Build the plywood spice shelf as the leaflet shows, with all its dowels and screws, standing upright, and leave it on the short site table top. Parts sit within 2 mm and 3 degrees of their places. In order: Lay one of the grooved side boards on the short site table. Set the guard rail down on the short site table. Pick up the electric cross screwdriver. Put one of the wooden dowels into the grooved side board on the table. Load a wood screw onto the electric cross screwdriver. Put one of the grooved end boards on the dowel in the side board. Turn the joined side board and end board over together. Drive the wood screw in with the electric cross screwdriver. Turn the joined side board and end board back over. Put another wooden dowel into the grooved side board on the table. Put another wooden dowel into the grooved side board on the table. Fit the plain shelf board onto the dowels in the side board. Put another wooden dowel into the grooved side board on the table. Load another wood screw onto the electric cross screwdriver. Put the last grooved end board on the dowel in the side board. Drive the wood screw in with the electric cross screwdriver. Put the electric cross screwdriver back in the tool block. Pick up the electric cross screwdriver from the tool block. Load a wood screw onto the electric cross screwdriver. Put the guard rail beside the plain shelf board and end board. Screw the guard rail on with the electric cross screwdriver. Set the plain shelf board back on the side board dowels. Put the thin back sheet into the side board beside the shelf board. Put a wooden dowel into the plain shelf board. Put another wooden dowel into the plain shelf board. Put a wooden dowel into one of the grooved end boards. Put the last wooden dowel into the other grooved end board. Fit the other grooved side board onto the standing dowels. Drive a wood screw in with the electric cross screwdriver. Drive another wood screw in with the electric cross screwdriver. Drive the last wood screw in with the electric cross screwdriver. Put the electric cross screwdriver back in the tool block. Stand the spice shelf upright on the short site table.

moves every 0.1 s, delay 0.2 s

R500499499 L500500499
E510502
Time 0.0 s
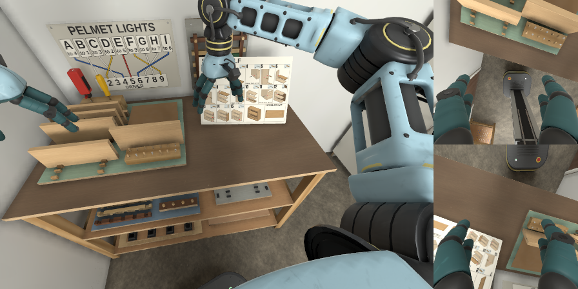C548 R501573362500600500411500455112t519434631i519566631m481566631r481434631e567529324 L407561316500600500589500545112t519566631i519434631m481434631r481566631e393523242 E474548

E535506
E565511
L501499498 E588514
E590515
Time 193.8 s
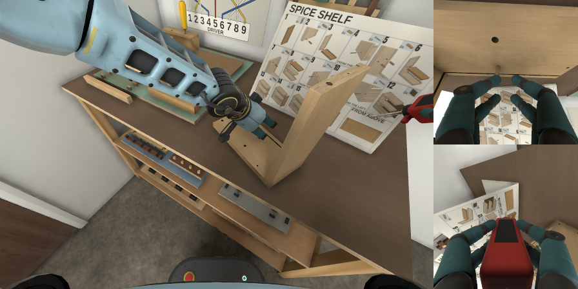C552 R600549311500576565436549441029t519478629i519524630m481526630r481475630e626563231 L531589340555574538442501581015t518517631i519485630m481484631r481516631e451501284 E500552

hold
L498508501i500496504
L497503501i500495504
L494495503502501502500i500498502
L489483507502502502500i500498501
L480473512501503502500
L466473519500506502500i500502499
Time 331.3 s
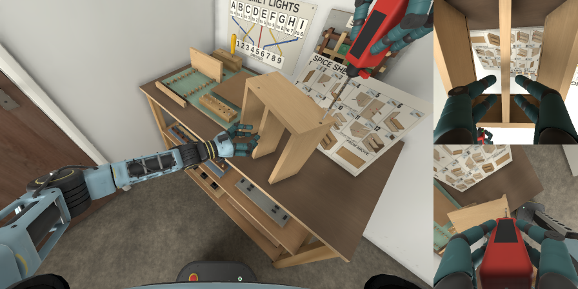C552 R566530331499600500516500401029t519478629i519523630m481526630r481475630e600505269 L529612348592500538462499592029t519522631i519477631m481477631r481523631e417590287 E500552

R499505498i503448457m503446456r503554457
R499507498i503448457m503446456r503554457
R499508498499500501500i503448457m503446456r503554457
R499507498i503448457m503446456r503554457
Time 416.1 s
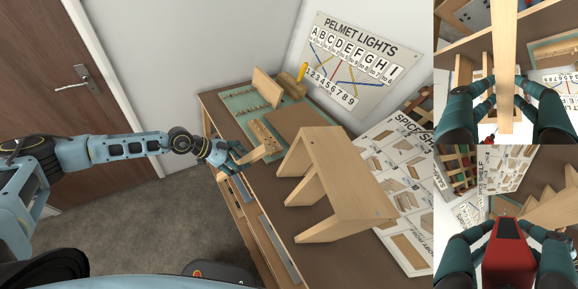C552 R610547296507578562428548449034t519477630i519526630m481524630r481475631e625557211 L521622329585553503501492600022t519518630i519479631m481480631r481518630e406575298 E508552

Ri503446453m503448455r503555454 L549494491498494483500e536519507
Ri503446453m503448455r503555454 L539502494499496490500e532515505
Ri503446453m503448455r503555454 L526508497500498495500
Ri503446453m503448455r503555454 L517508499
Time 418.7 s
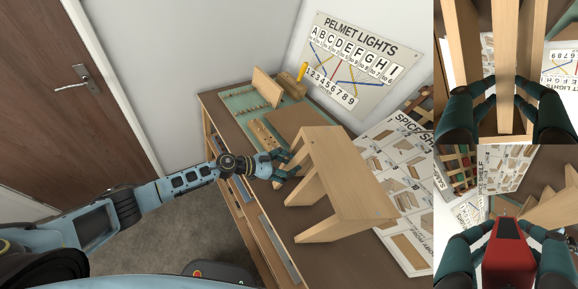C552 R609547296507578562428547449034t519477630i519526630m481524630r481475631e625556211 L561623327599512509491498600022t519518630i519480630m481480631r481519630e441608283 E508552

Ri503446453m503448455r503555454
Ri503446453m503448455r503555454
Ri503446453m503448455r503555454
Ri503446453m503448455r503555454
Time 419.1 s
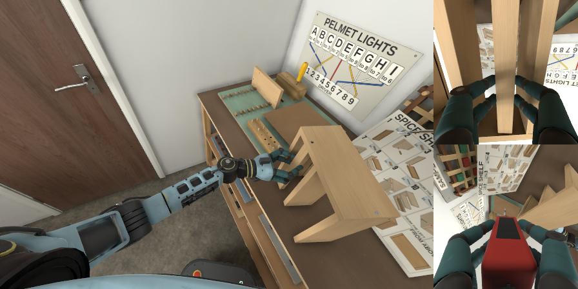C552 R609547296507578562428548449034t519477630i519526630m481524630r481475631e625556211 L563623327600501510490499600022t518518630i519480630m481480631r481519630e446611277 E508552

Ri503446453m503448455r503555454
Ri503446453m503448455r503555454
R495498501502496500500i503446453m503448455r503555454
R490499505505490500500i503446453m503448455r503555454
R483500510509482499500i503446453m503448455r503555454
R477500515513476499500i503446453m503448455r503555454
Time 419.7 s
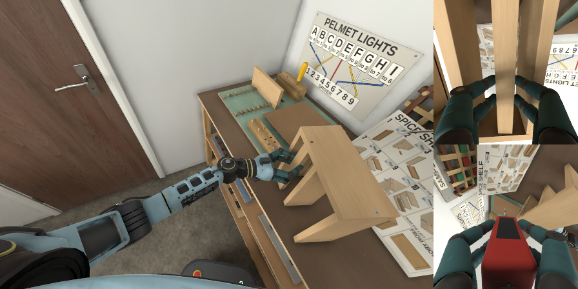C552 R609547296507578562428548449034t519477630i519526630m481524630r481475631e625557211 L563623327599502510490499599022t518518630i519480630m481480631r481519630e446611277 E508552

R472500518515472499500i503446453m503448455r503555454
R471500519516470499500i503446453m503448455r503555454
R469500520515468498500i503446453m503448455r503555454
R466500521514468497500i503446453m503448455r503555454
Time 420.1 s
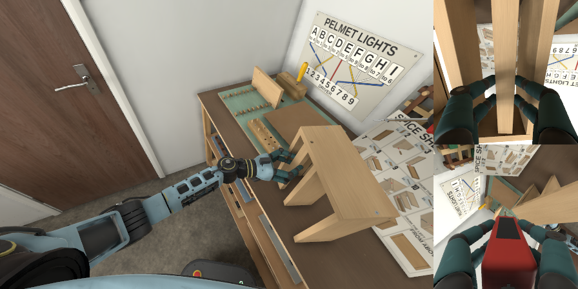C552 R604547301494571570441554440034t519477630i519526630m481524630r481475631e624559208 L563623327599502510490499599022t518518630i519480630m481480631r481519630e446611277 E508552

R460500522508468494500i503446453m503448455r503555454
R455499522503469490500i503446453m503448455r503555454
R450498522495472485500i503446453m503448455r503555454 Lt501464480i499551449m499552451r499450454
R447497520489476481500i503446453m503448455r503555454
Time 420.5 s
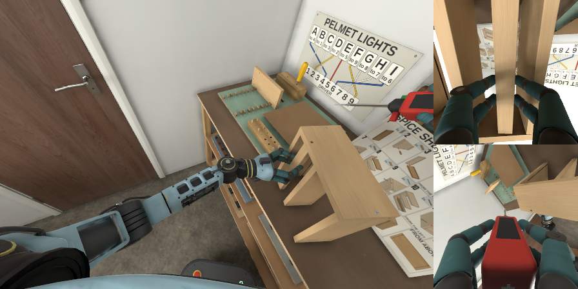C552 R590547310465559573470566431034t519477630i519526630m481524630r481475631e624559209 L563623327599502510490499599022t518518630i519480630m481480631r481519630e446611278 E508552

R447495518483482478500i503446453m503448455r503555454e500442571
R450493515479487478500i503446453m503448455r503555454e489438573
R457490513476495478500i503446453m503448455r503555454e477437572
R465489512475502480500i503446453m503448455r503555454e467443567
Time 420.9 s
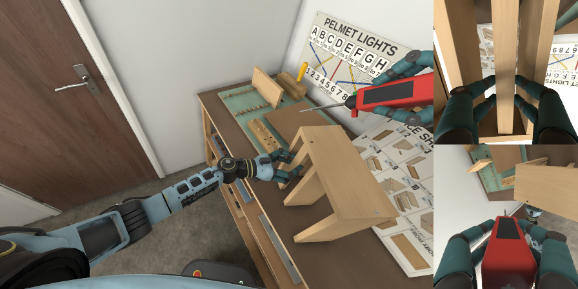C552 R573548317459574553506560420034t519477630i519526630m481524630r481475631e627544229 L563623327599501510490499599022t519518630i519480630m481480631r481519630e446611277 E508552

R476488512475510483500i503446453m503448455r503555454
R488486512477517486500i503446453m503448455r503555454 L499499498501500499500
R499484512479523488500i503446453m503448455r503555454
R507484511481526490500i503446453m503448455r503555454
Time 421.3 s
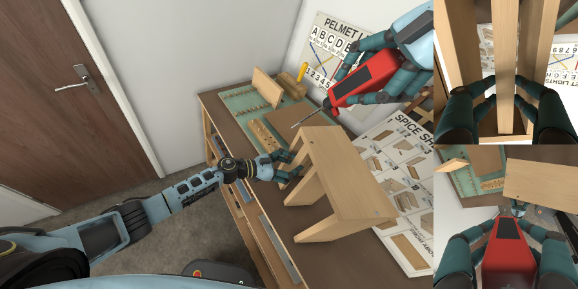C552 R562545321479594526518530407034t519477630i519526630m481524630r481475631e618524252 L563623327599501510490499599022t519518630i519480630m481480631r481519630e447611277 E508552

R510489510484526492500i503446453m503448455r503555454
R510497508486524493500i503446453m503448455r503555454 L500499499
R507506505491517495500i503446453m503448455r503555454
R504512502i503446453m503448455r503555454
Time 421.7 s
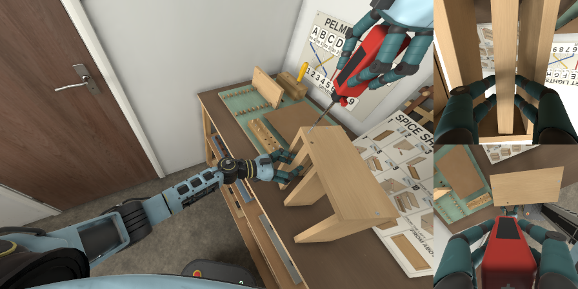C552 R563540325496600506493505400034t519476630i519526630m481524630r481475631e606514263 L563623326599501510490498599022t519518630i519480630m481480631r481519630e447611277 E508552

R501510500499503499500i503446453m503448455r503555454
R500505498500501500500i503446453m503448455r503555454
Ri503446453m503448455r503555454
Ri503446453m503448455r503555454
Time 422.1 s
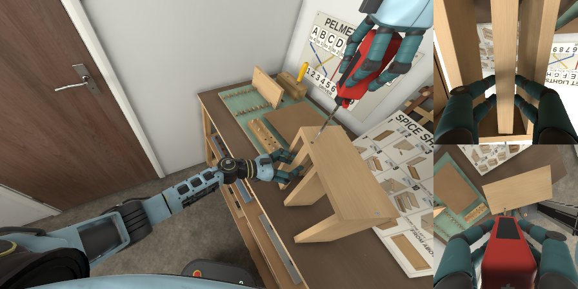C552 R565544326500600498478498402034t519476630i519526630m481524630r481475631e604514266 L564623327599501510490498599022t519518630i519480630m481480631r481519630e447611277 E508552

Ri503446453m503448455r503555454
Ri503446453m503448455r503555454
Ri503446453m503448455r503555454 L499499499500500499500
Ri503446453m503448455r503555454 L499499499500499498500
Ri503446453m503448455r503555454
Ri503446453m503448455r503555454
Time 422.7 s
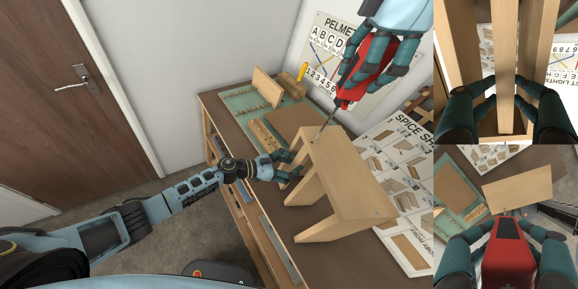C552 R565544326500600498478498402034t519476630i519526630m481524630r481475631e604514266 L564623327599501510490498599022t519518630i519480630m481480631r481519630e447611277 E508552

Ri503446453m503448455r503555454
Ri503446453m503448455r503555454
Ri503446453m503448455r503555454 L499499499
Ri503446453m503448455r503555454
Ri503446453m503448455r503555454 L499500499500499499500
Ri503446453m503448455r503555454 L498500498500499498500
Ri503446453m503448455r503555454
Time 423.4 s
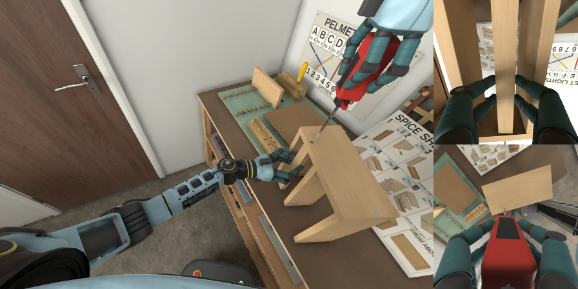C552 R565544326500600498478498402034t519476630i519526630m481524630r481475631e604514267 L563623327599500511489499599022t519518630i519480630m481480631r481519630e447612276 E508552

Ri503446453m503448455r503555454
Ri503446453m503448455r503555454
Ri503446453m503448455r503555454
R499499499i503446453m503448455r503555454
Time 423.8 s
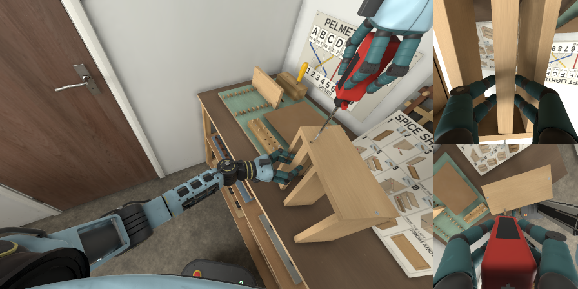C552 R565544326500600498478498402034t519476630i519526630m481524630r481475631e604514267 L563623327599499512488499599022t519519630i519480630m481480631r481519630e447612275 E508552

Ri503446453m503448455r503555454
R498500499i503446453m503448455r503555454
R498502500i503446453m503448455r503555454
R497505500i503446453m503448455r503555454
R497507500i503446453m503448455r503555454 Lt499464480m499552452r499450453
R498507499i503446453m503448455r503555454
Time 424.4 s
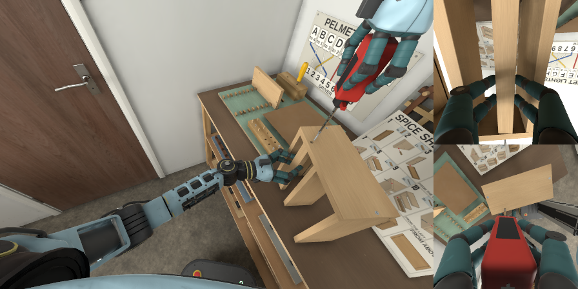C552 R565545327500600498478498402034t519476630i519526630m481524630r481475631e604515267 L563623327599499512488499599022t519519630i519480630m481480631r481519630e447612275 E508552

R498507499i503446453m503448455r503555454
R499507498i503446453m503448455r503555454
R499508498i503446453m503448455r503555454
R499507499i503446453m503448455r503555454
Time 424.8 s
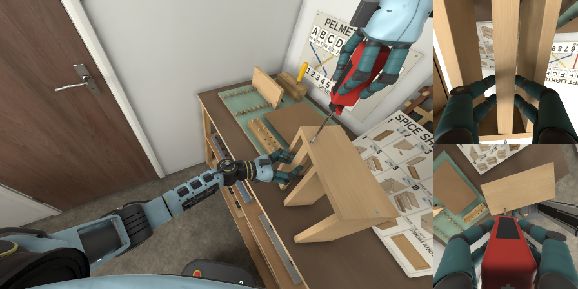C552 R565548327500600498478498402034t519476630i519526630m481524630r481475631e605516267 L563623327599499512488499599022t518519630i519480630m481480631r481519630e447612275 E508552

R499505499i503446453m503448455r503555454e500499499
Ri503446453m503448455r503555454
R499500499i503446453m503448455r503555454
Ri503446453m503448455r503555454
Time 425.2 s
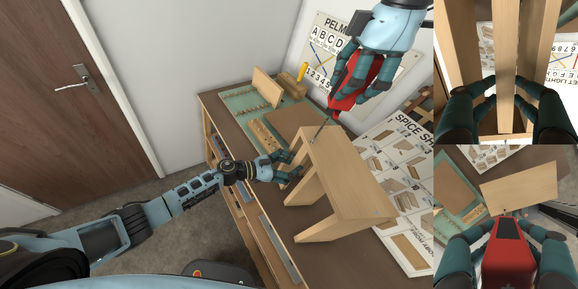C552 R565551327500600498478498402034t519476630i519526630m481524630r481475631e605517267 L563623327599499512488499599022t518519630i519480630m481480631r481519630e447612275 E508552

Ri503446453m503448455r503555454
Ri503446453m503448455r503555454
Ri503446453m503448455r503555454
R498500498i503446453m503448455r503555454
R498503498i503446453m503448455r503555454
R499506498i503446453m503448455r503555454
R499507499i503446453m503448455r503555454
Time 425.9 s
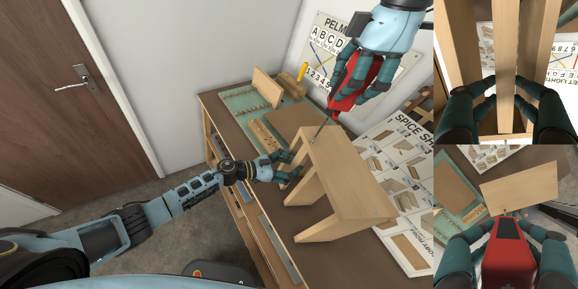C552 R565551327500600498478498402034t519476630i519526630m481524630r481475631e605516266 L563623327599499512488499599022t518519630i519480630m481480631r481519630e447612275 E508552

R499507499i503446453m503448455r503554454
Ri503446453m503448455r503555454
Ri503446453m503448455r503555454
R500505500i503446453m503448455r503555454
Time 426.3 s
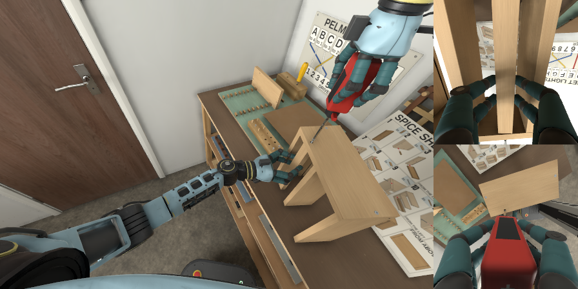C552 R565552327500600498478498402034t519476630i519526630m481524630r481475631e606517267 L563623327599499512488499599022t518519630i519480630m481480631r481519630e448612275 E508552

Ri503446453m503448456r503555454
R500505500i503446453m503448456r503555454
Ri503446453m503448456r503555454
R500505499i503446453m503448456r503555454
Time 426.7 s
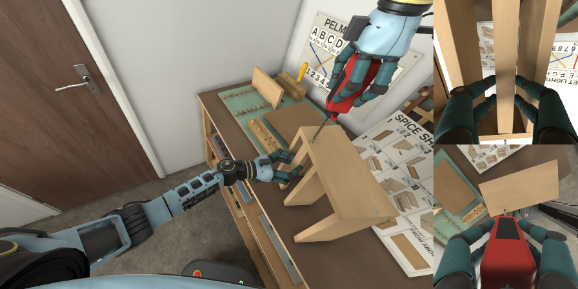C552 R565552327500600498478498402034t519476630i519526630m481524630r481475631e606517267 L563623327599499511488499599022t518519630i519480630m481480631r481519630e448612275 E508552

R500505499i503446453m503448456r503555454
Ri503446453m503448456r503555454
R500505500i503446453m503448456r503555454
Ri503446453m503448456r503555454
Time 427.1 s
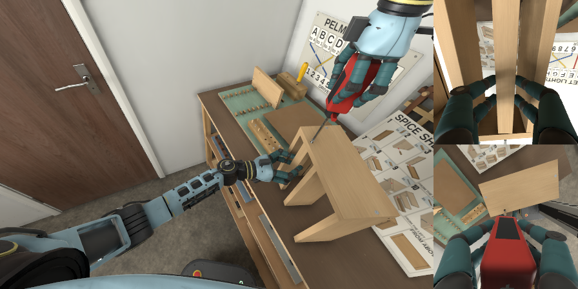C552 R565553327500600498478498402034t519476630i519526630m481524630r481475631e606517267 L563623327599499511489499599022t518519630i519480630m481480631r481519630e448612275 E508552

R499505500i503446453m503448456r503555454 Lt501464479i499550448m499552452r499450452
Ri503446453m503448456r503555454
Ri503446453m503448456r503555454
Ri503446453m503448456r503555454
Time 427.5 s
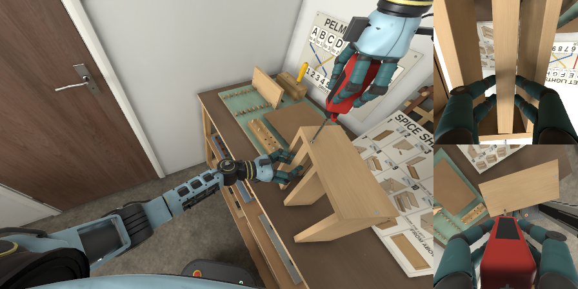C552 R565553327500600498478498402034t519476630i519526630m481524630r481475631e606517267 L563623327599499511489499599022t519519630i519480630m481480631r481519630e448612275 E508552

Ri503446453m503448456r503555454
Ri503446453m503448456r503555454
R500504499i503446453m503448456r503555454
R500505499i503446453m503448456r503555454
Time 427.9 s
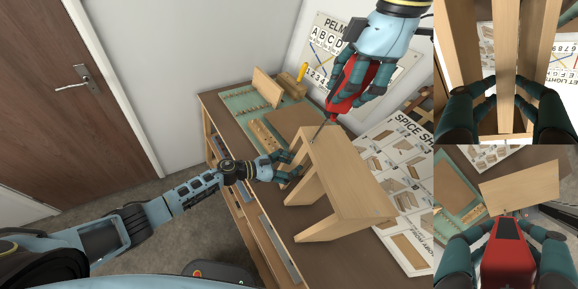C552 R565553327500600498478498402034t519476630i519526630m481524630r481475631e606517267 L563623327599499511489499599022t519519630i519481630m481481631r481519630e448612275 E508552

R500507499i503446453m503448456r503555454
Ri503446453m503448456r503555454
R500508500i503446453m503448456r503555454
R500508500i503446453m503448456r503555454
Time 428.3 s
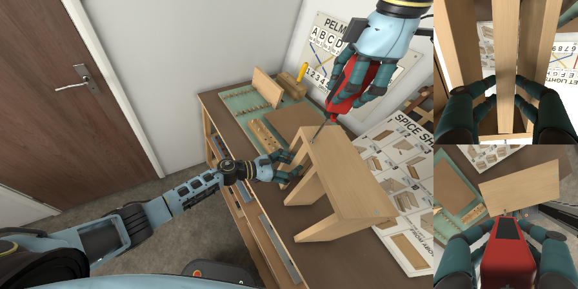C552 R565553327500600498479498402034t519476630i519526630m481524630r481475631e606517267 L563623327599499511489499599022t519519630i519481630m481481631r481519630e448612275 E508552

Ri503446453m503448456r503555454
Rt500539477i500446458m500448459r500555456
R500508500
hold
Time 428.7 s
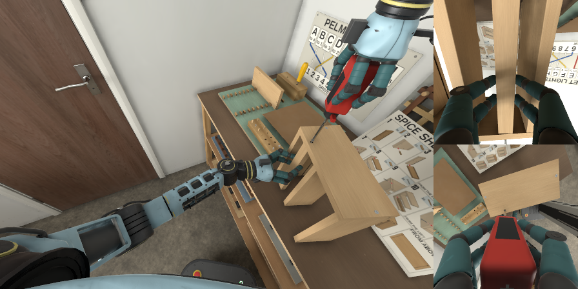C552 R565553327500600498479498402034t519476630i519526630m481524630r481475631e606517267 L563623327599499511489499599022t519519630i519481630m481481631r481519630e448612276 E508552

R500508500
hold
R500508499
Li499550449m499552453r499450451
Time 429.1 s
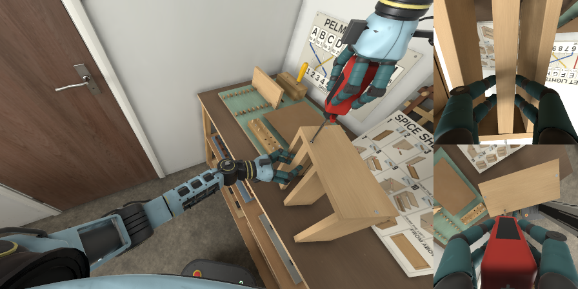C552 R565554327500600498479498402034t520477630i519526630m481524630r481475631e606517267 L563623327599499511489499599022t519519630i519481630m481481630r481519630e448612276 E508552

R500508499
R500508500
hold
hold
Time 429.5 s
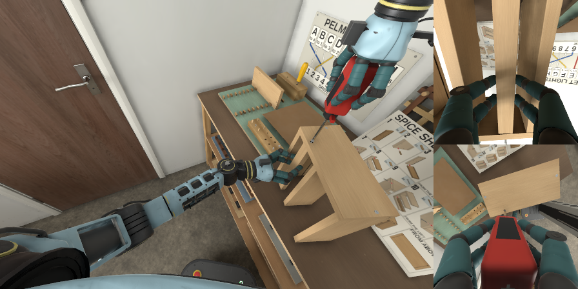C552 R565554327500600498479498402034t520477630i519526630m481524630r481475631e607518267 L563623327599499511489499599022t519519630i519481630m481481630r481519630e448612276 E508552

R500508500
hold
hold
R500508500
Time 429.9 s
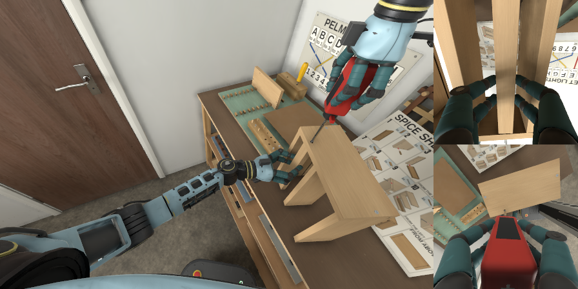C552 R565554327500600498479498402034t520477630i519526630m481524630r481475631e607518267 L563623327599499511489499599022t519519630i519481630m481481630r481519630e448612276 E508552

hold
hold
R500508499
hold
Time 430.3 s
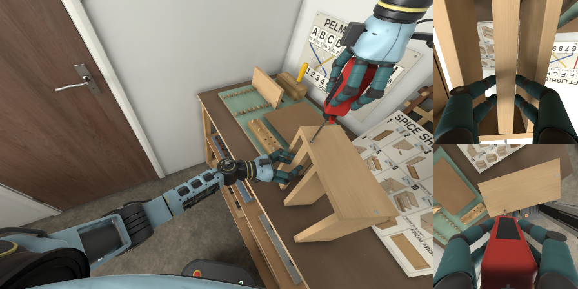C552 R565555327500600498479498402034t520477630i519526630m481524630r481475631e607518267 L563623327599499511489499599022t519519630i519481630m481481630r481519630e448612276 E508552

hold
R500508500
hold
R500509500
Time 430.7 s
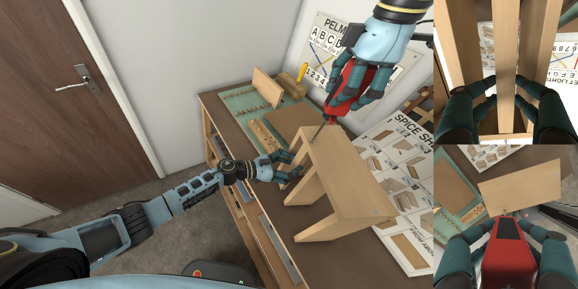C552 R565555327500600498479498402034t520477630i519527630m481524630r481475631e607518267 L563623327599499511489499599022t519519630i519481630m481481630r481519630e448612276 E508552

hold
hold
R500508500
hold
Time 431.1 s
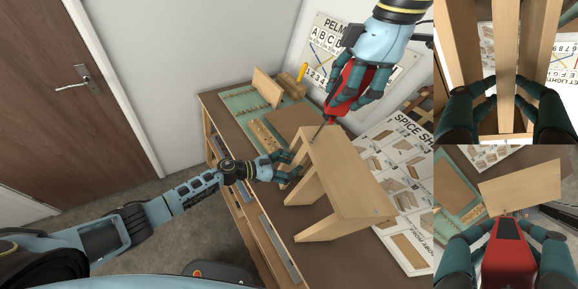C552 R565555327500600498479498402034t520477630i519527630m481524630r481475631e607518267 L563623327599499511489499599022t519519630i519481630m481481630r481519630e448612276 E508552

R500508500
hold
R500508500
hold
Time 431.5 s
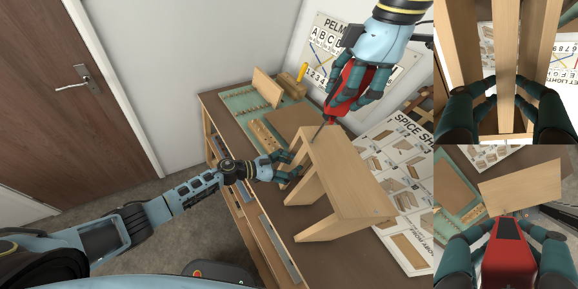C552 R565555327500600498479498402034t520477630i519527630m481524630r481475631e607518267 L563623327599499511489499599022t519519630i519481630m481481630r481519630e448612276 E508552

R500508500
Li499550450m499551454r499449450
R500509500
hold
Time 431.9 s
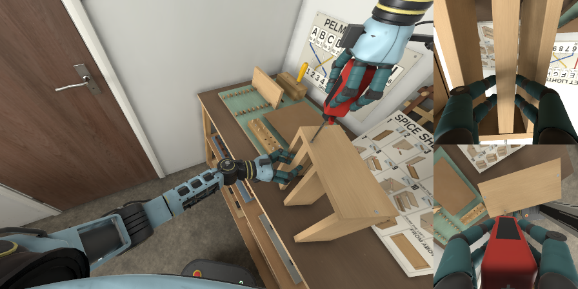C552 R565555327500600498479498402034t520477630i519527630m481524630r481475631e607518267 L563623327599499511489499599022t519519630i519481630m481481630r481520630e448612276 E508552

R500508500
hold
R500508500
hold
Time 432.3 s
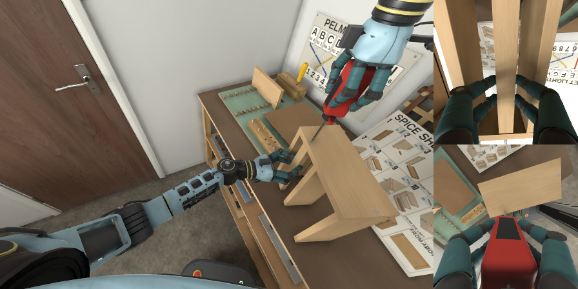C552 R565555327500600498479498402034t520477630i519527630m481524630r481475631e607518267 L563623327599499511489499599022t519519630i519481630m481481630r481520630e448612276 E508552

hold
hold
hold
R500508499
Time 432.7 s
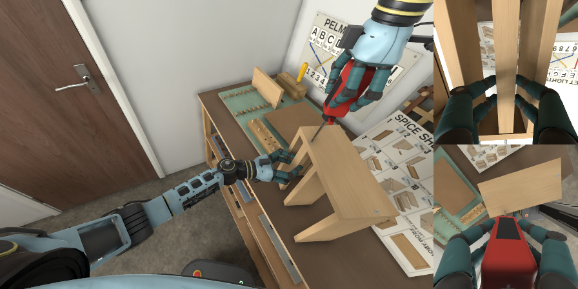C552 R565555327500600498479498402034t520477630i519527630m481524630r481475631e607518267 L563623327599499511489499599022t519519631i519481630m481481630r481520630e448612276 E508552

hold
hold
R500508500
hold
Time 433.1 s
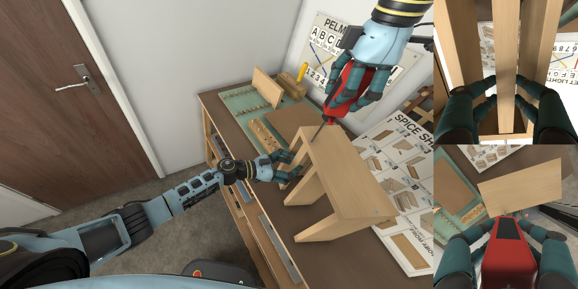C552 R565556327500600498479498402034t520477630i519527630m481524630r481475631e607518267 L563623327599499511489499599022t519519631i519481630m481481630r481520630e448612276 E508552

R500509500
hold
R500508500
R500508500
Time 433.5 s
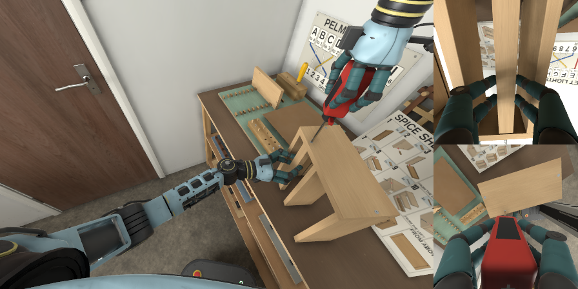C552 R565556327500600498479498402034t520477630i519527630m481524630r481475631e607518267 L563623327599499511489499599022t519519631i519481630m481481630r481520630e448612276 E508552

hold
hold
Lt499463479i500549451m500551455r500449449
hold
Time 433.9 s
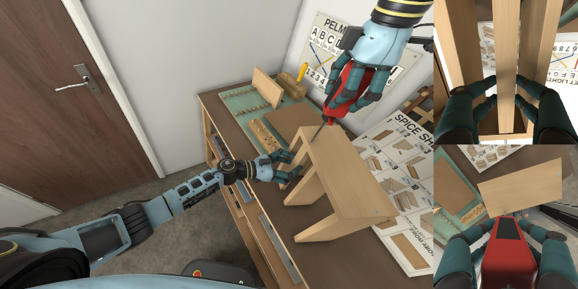C552 R565556327500600498479498402034t520477630i519527630m481524630r481475631e607518267 L563623327599499511489499599022t519519631i519481629m481481630r481520630e448612276 E508552

hold
hold
R500509500
hold
R500508500
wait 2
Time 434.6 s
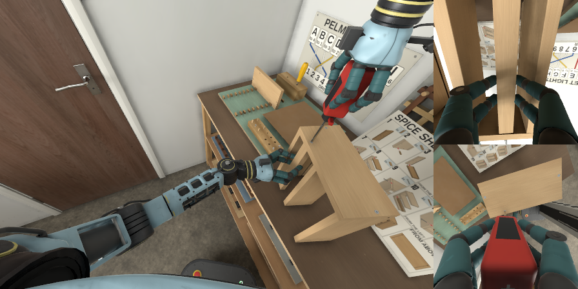C552 R565556327500600498480498402034t520477630i519526630m481524630r481475631e607518267 L563623327599499511489499599022t518520631i519481629m481481630r481520630e448612276 E508552

R500503499
R500495499
R500483499
R499472499
R498474498
hold
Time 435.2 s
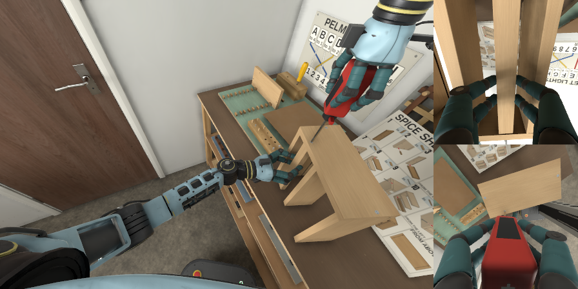C552 R565554327500600498479498402034t520477630i519527630m481524630r481475631e606518266 L563623327599499511489500599022t518519631i519481629m481481630r481520630e447612275 E508552

hold
R499498499
Li499549452r499449448
Lt500470486i499543468m499543471r499455465
